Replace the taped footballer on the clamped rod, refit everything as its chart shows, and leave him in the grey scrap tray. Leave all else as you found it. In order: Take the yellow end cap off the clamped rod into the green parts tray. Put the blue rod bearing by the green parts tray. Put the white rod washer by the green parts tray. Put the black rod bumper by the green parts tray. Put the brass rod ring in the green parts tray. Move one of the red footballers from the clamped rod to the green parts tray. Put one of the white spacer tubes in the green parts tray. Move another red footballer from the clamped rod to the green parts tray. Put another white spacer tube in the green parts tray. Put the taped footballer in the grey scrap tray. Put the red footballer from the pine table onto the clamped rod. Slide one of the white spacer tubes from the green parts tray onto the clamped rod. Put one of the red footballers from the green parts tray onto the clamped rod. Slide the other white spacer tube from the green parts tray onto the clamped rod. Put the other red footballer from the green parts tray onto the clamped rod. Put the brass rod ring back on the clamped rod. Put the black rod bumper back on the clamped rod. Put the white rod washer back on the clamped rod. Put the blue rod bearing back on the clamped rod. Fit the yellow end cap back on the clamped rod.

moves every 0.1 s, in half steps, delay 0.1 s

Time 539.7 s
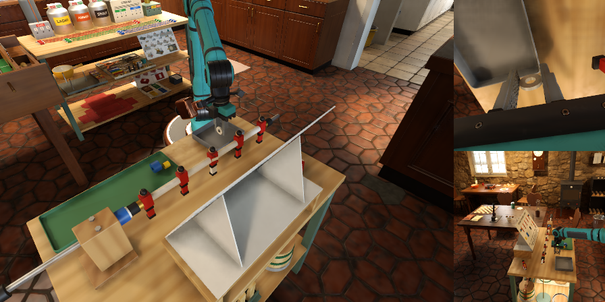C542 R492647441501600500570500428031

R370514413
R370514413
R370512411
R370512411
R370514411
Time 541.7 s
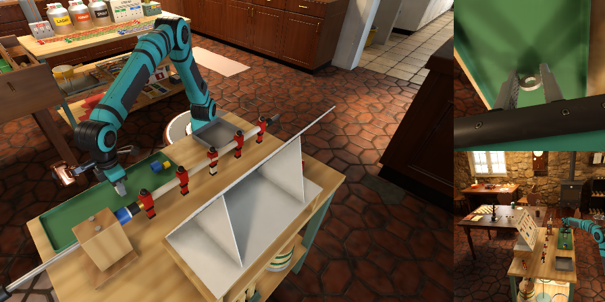C542 R410666385500600500570500428031

hold
hold
hold
R504498501
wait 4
R503498503500500500521
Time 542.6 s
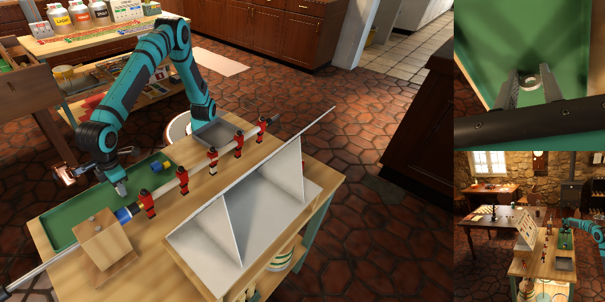C542 R410666385500600500570500428031

hold
hold
R501496501
R504480501
R507450504
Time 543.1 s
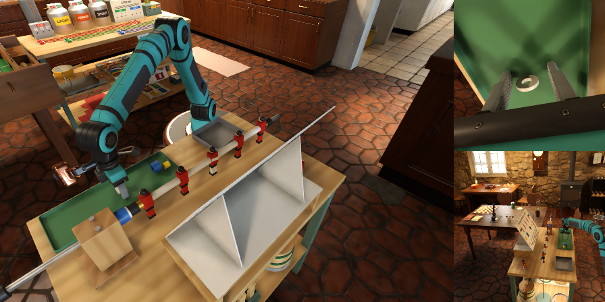C542 R410667385500600500570500428052

R526428516
R553422534
R585432553
R610446567
R624456575
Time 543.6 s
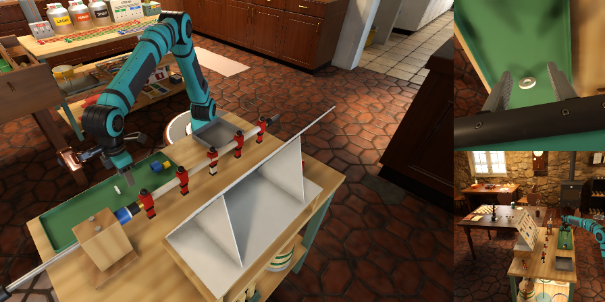C542 R419655390500600500570500428052

R630460578
R631462579
R631462579
R630462581
R630460581
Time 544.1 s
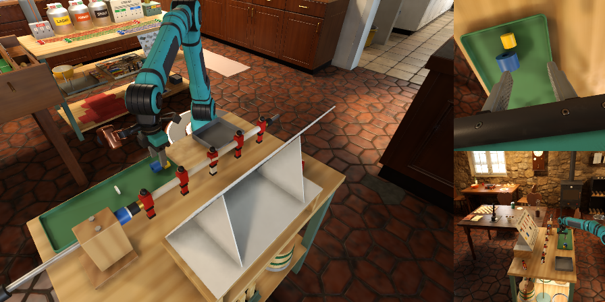C542 R444647406500600500569500428052

R630460581
R630460581
R630462581
R628462580
R628462580
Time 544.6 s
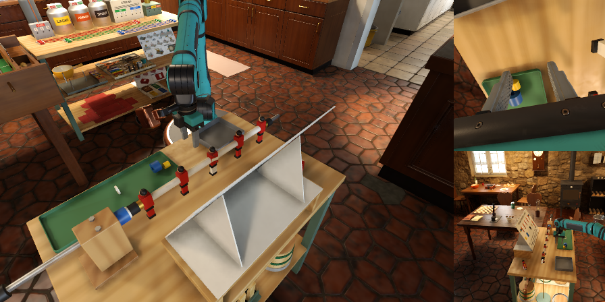C542 R470640421500600500569500428052

R628462580
R630462581
R631460579
R631460579
R630462581
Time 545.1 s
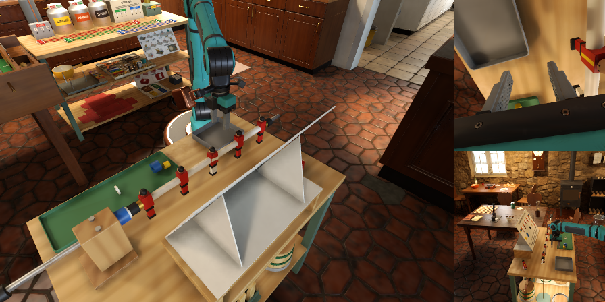C542 R496633436499600499569500428052

R630462578
R631462577
R631464560
R630470531
R617486498
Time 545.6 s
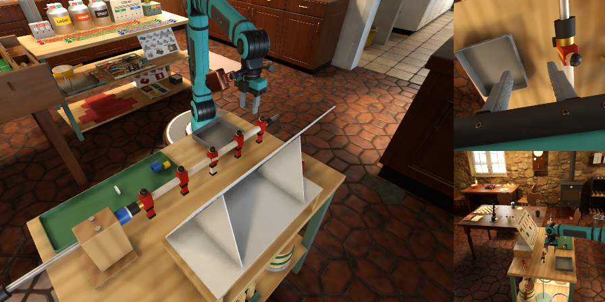C542 R522625451499600499569500428052

R598508469
R570538461
R541568468
R518578484
R505572494
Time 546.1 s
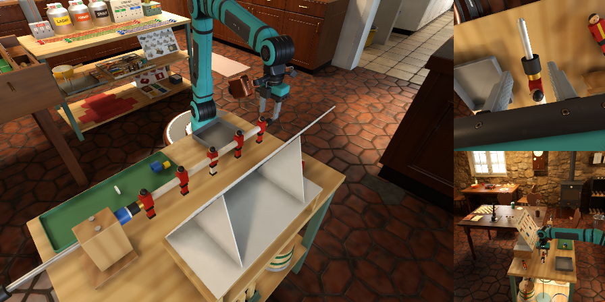C542 R539631445500600500570500428052

R500552500
hold
R499512501
hold
hold
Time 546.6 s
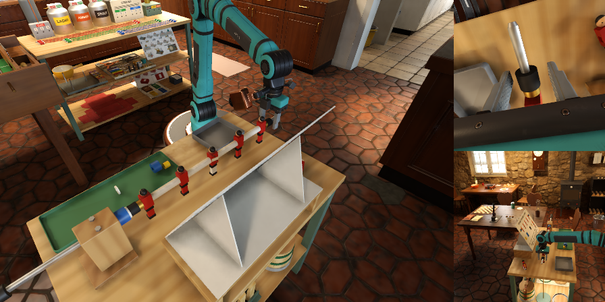C542 R539640445500600500570500428052

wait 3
R496496502
hold
hold
R496498502
hold
hold
R497496503500500500472
hold
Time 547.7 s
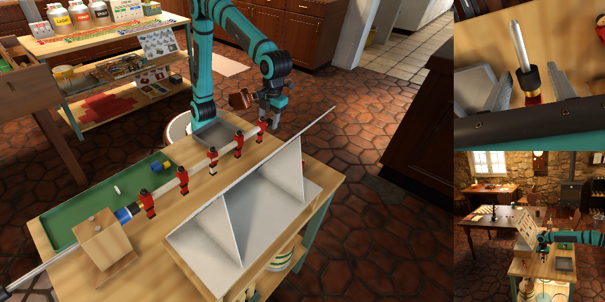C542 R539640445500600500570500428052

hold
hold
R499498501
R499498501500500500493
R512498514500500500504
R535496539
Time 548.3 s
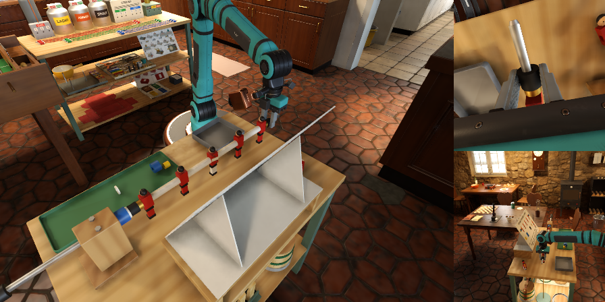C542 R539640445500600500570500428029

R566496567
R588496591
R599496604
R598494609
R571490611
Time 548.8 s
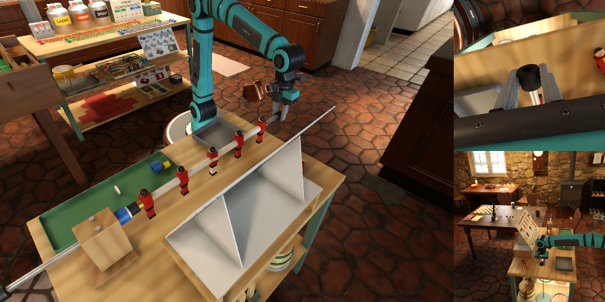C542 R553640459499600500569500428029

R526484610
R471478601
R419474586
R384478550
R367486507
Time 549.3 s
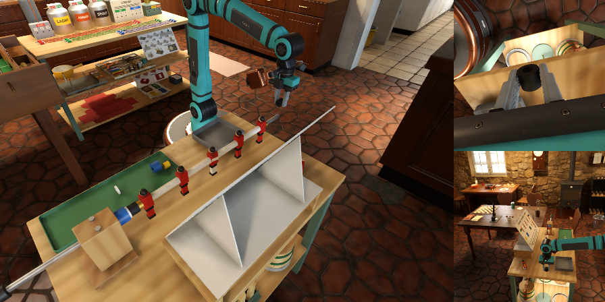C542 R553637479500600500569500428029

R364494463
R368500433
R370506416499500501500
R371508409
R371508406
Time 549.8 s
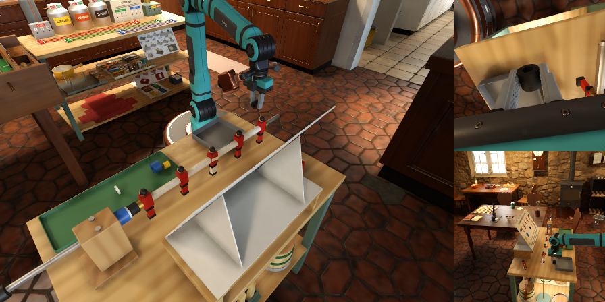C542 R527636470501600501570500428029

R371508406
R371508406
R371508406
R373508405
R373508405
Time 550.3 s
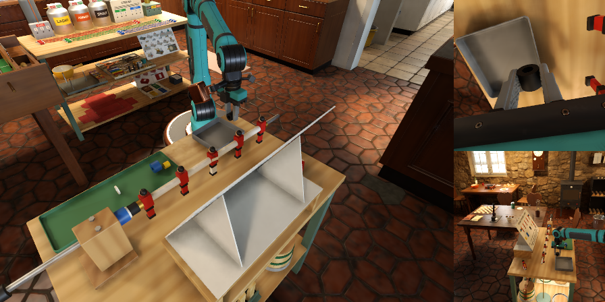C542 R502638452501600500570499428029

R373508408
R371508406
R373508408
R373508405
R373508405
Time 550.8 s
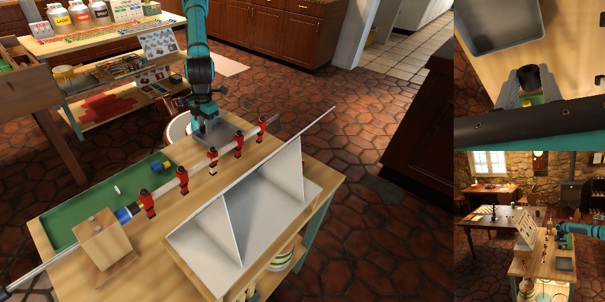C542 R477640434501600500570500428029

R373508405
R371510406
R371510406
R371510406
R373508405
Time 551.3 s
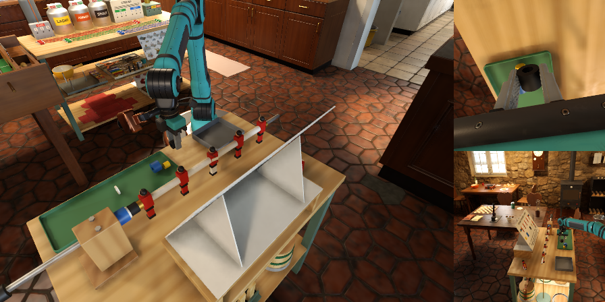C542 R452642415501600500570500428029

R374508406
R374508406
R374510406
R374510406
R375512408
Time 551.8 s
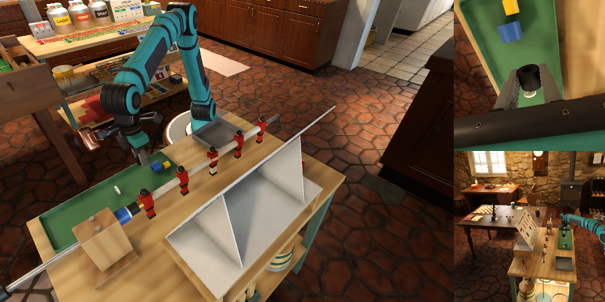C542 R427644397501600500570500428029

R378518410
R394536423
R420562442
R451580465
R477586484
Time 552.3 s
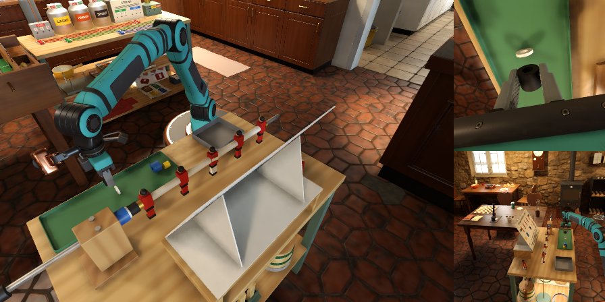C542 R405651381501600500570500428029

R491578495
R500564500
R501546501
hold
hold
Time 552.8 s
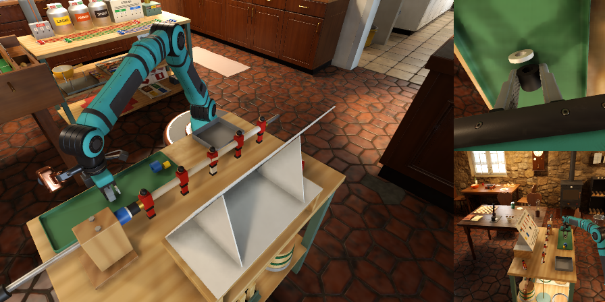C542 R403666379500600500570500428029

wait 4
R504498501
hold
hold
R504498501500498500518
hold
hold
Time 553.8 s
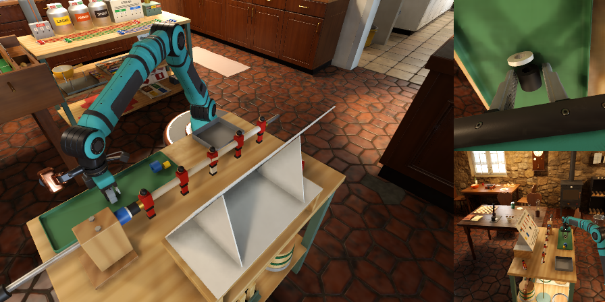C542 R404666379500600500570500428047

hold
R501478501
R503444503
R514410508
R533386517
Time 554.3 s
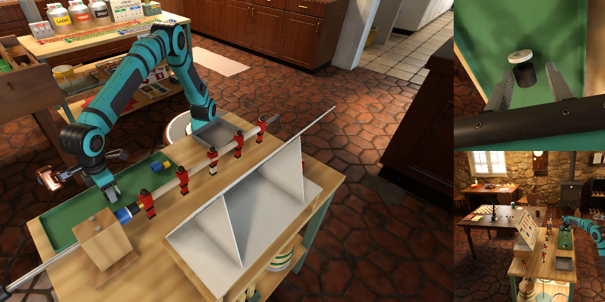C542 R404662379500600500570500429047

R562388531
R593408547
R616430557
R631448565
R635456567
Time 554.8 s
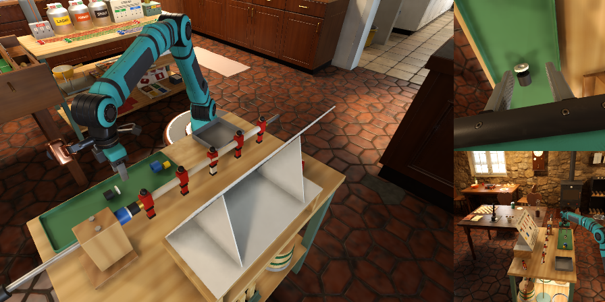C542 R419644386500600500570500429047

R636460568
R636460568
R636462568
R636462568
R636462568
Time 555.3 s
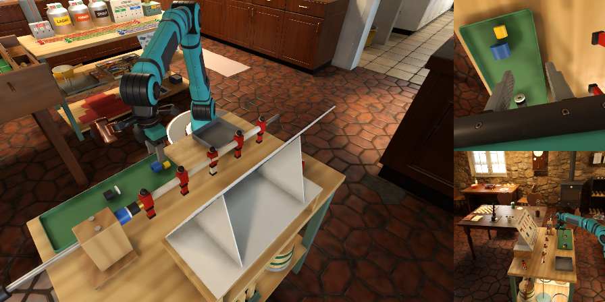C542 R446636399500600500570500429047

R636460568
R636460568
R635460567
R635460567
R635462567
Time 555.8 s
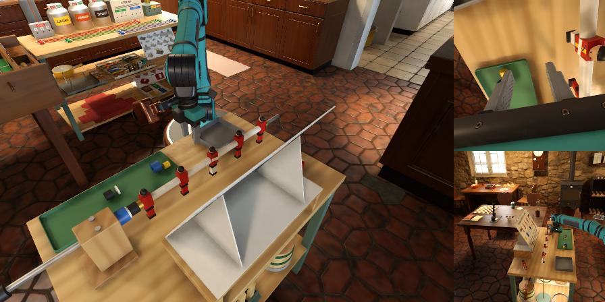C542 R473629412499600500570500429047

R635462569
R635462569
R634460568
R635460567
R635462567
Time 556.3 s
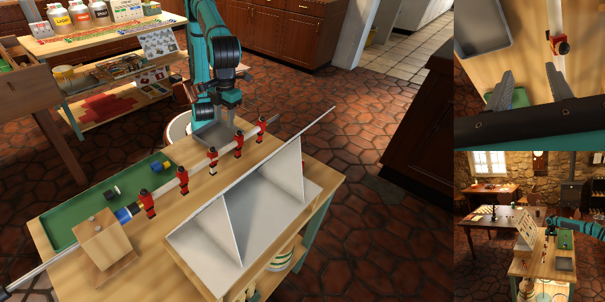C542 R500622425499600500570500429047

R635460567
R635462567
R626470564
R614490557
R588524544
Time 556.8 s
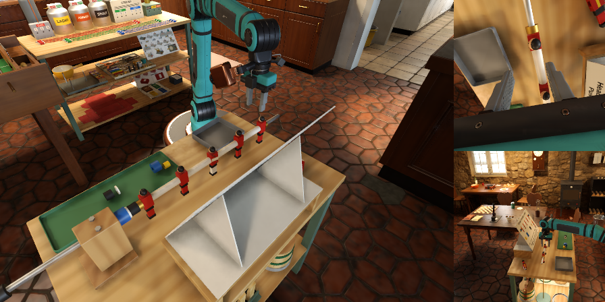C542 R527615438499600499570500429047

R556568528
R527600515
R510612507
R502600504
R500580503
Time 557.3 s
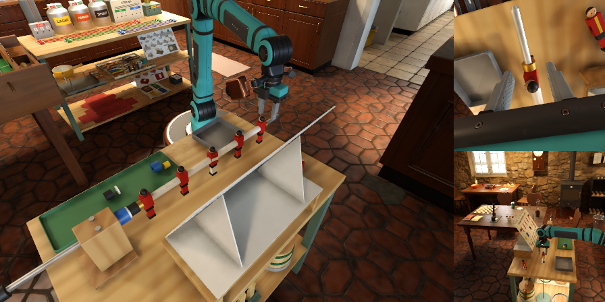C542 R536630442500600500570500429047

R497554503
hold
R499510501
hold
R499498501
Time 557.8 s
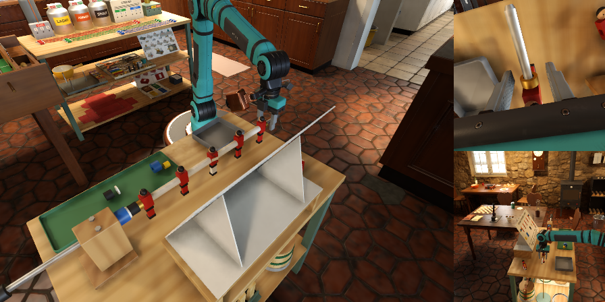C542 R536640443500600500570500429047

hold
hold
hold
R497496503
R494496503
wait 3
R499498501500500500465
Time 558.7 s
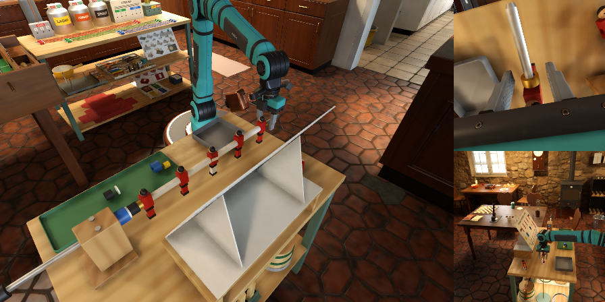C542 R536640443500600500570500429047

hold
hold
hold
R502498504
R521496525
R547496550
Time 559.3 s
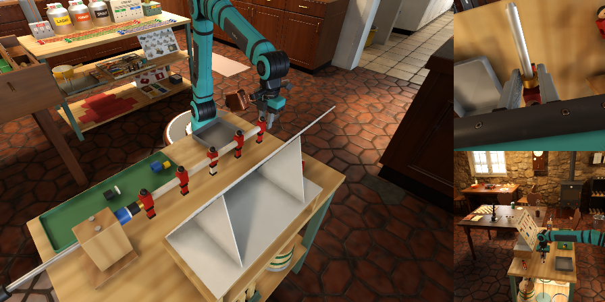C542 R536640443500600500570500429024

R573496577
R592496595
R597496605
R590494606
R552486596
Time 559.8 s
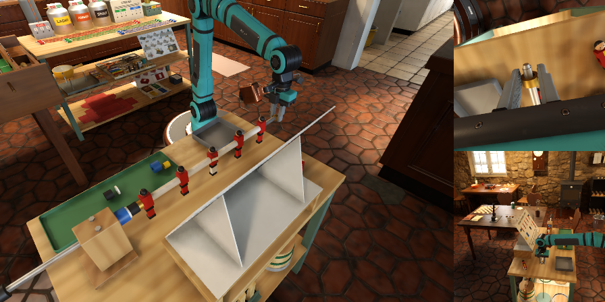C542 R550640456499600499570500429024

R508478582
R451472552
R406474521
R379484482
R370494452
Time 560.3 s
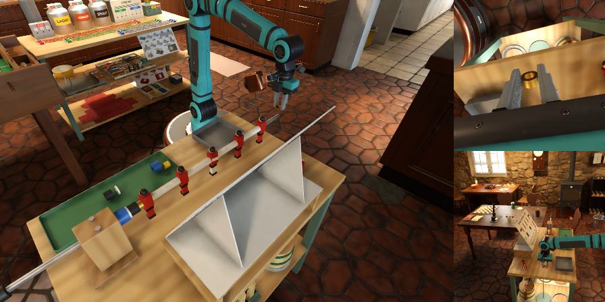C542 R551636470500600500570500429024

R369502429
R367506419
R369508415
R367508414
R367508414
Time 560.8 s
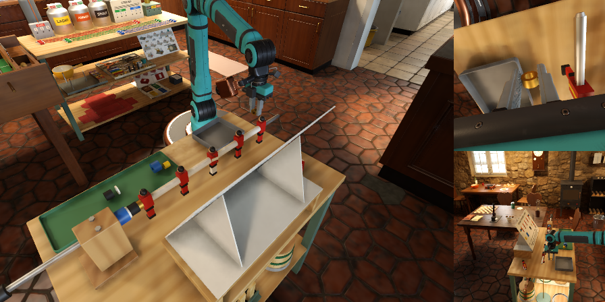C542 R525636458501600501570500429024

R367508414
R367508414
R367508414
R367508414
R369508415
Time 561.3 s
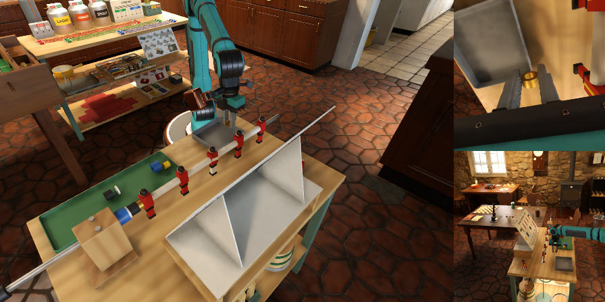C542 R499639441501600500570500429024

R369508415
R369508415
R369508412
R369508412
R369508412
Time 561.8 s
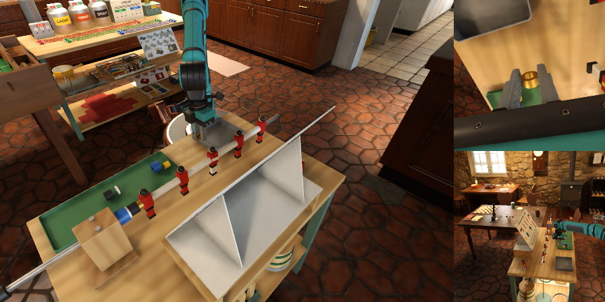C542 R474640424501600500570500429024

R367508414
R369508415
R370508413
R370508413
R369508412
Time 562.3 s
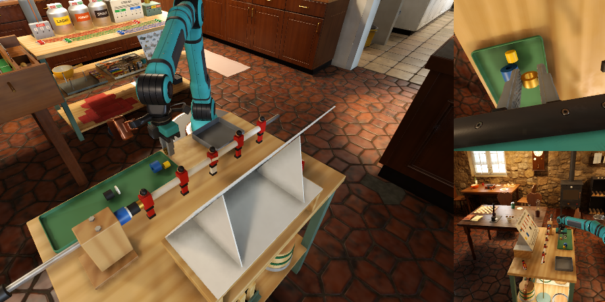C542 R448642407501600500570500429024

R370510413
R370510413
R371510415
R371510415
R374514418
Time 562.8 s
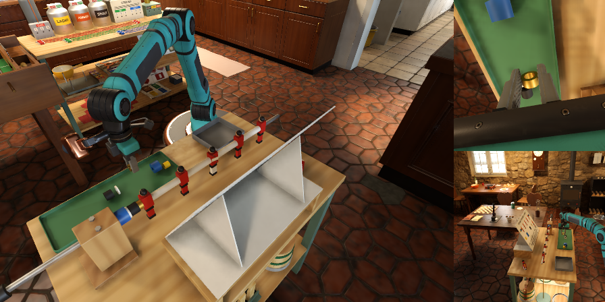C542 R422644389501600500570500429024

R379522422
R403544436
R429568455
R462584476
R483586489
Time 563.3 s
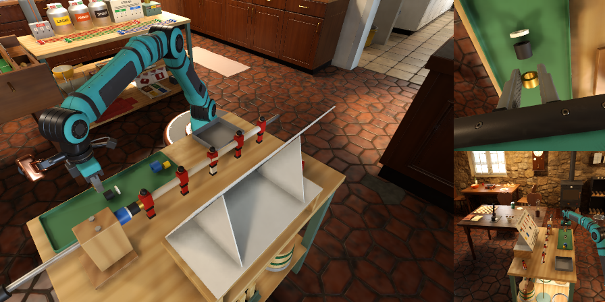C542 R399651375501600500570500429024

R496572499
R501558501
R501534501
hold
hold
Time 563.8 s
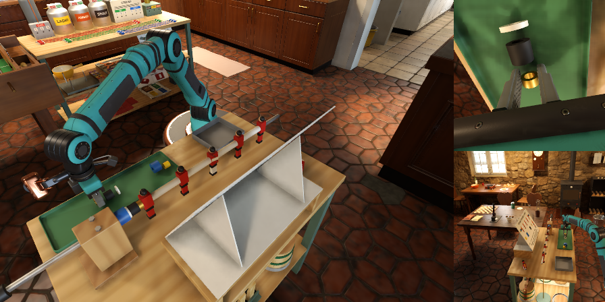C542 R397666373500600500570500429024

hold
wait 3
R506496500
R507496501
hold
hold
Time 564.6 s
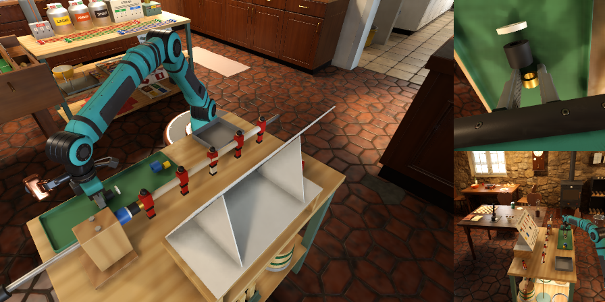C542 R397666373500600500570500429024

hold
R501498501500500500520
hold
hold
hold
R501494501
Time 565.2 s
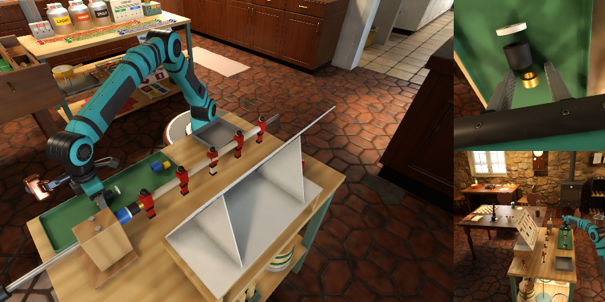C542 R398667373500600500570500429044

R503468503
R507436504
R529410516
R557402529
R589416545
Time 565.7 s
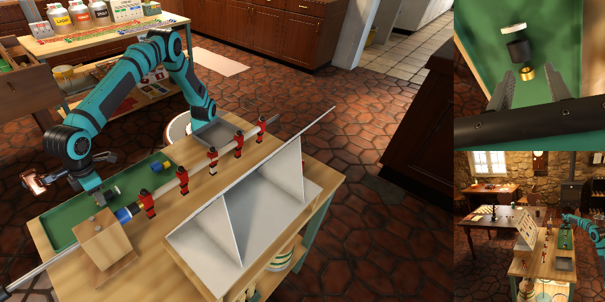C542 R399659374500600500570500429044

R612432556
R626448564
R632454567
R635456567
R636456568
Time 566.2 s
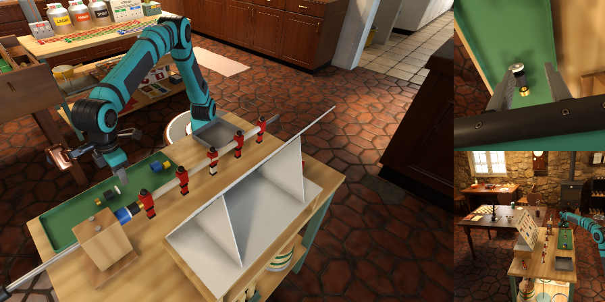C542 R419646384500600500570500429044

R636456568
R635456569
R634456568
R634456568
R635456567
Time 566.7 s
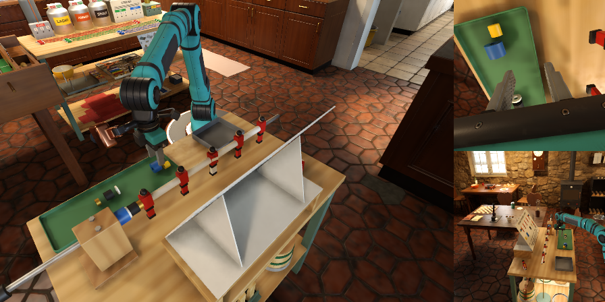C542 R446638397500600500570500429044

R635456567
R635458567
R634456568
R634458568
R634456568
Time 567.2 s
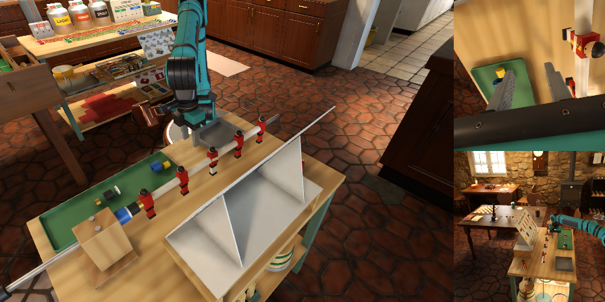C542 R473630409500600500570500429044

R632456567
R632456567
R632458567
R634456568
R634456568
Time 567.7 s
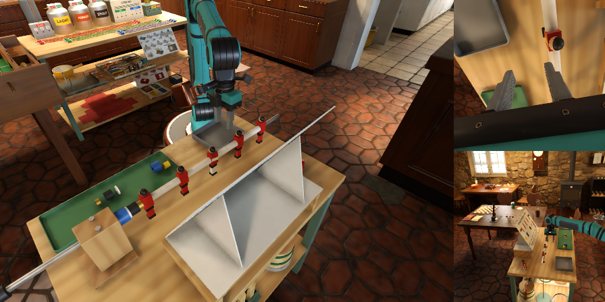C542 R500622423499600500570500429044

R632458567
R621472561
R606494553
R576536539
R546578524
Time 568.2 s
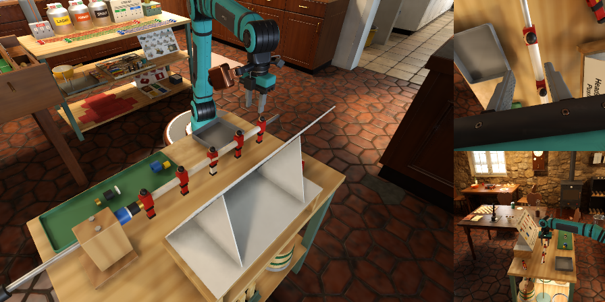C542 R525615435499600500570500429044

R522604512
R506610505
R500594503
R499574501
R499546501
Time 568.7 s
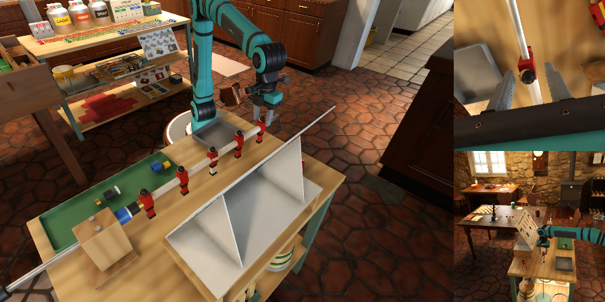C542 R531634438500600500570500429044

hold
hold
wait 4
R494498503
hold
hold
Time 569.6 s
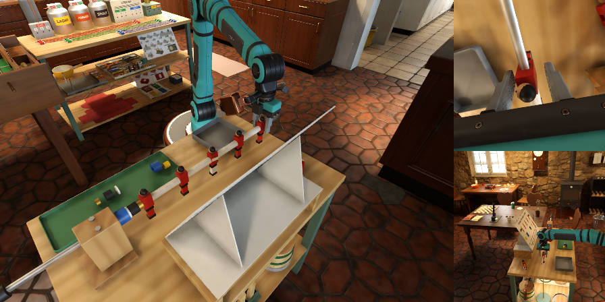C542 R532640438500600500570500429044

hold
hold
R497496503500500500468
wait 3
R499498501
hold
hold
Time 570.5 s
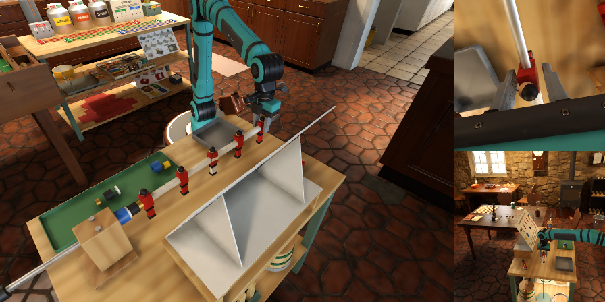C542 R531640438500600500570500429027

hold
R507498510
R529496533
R557496562
R583496587
R599496602
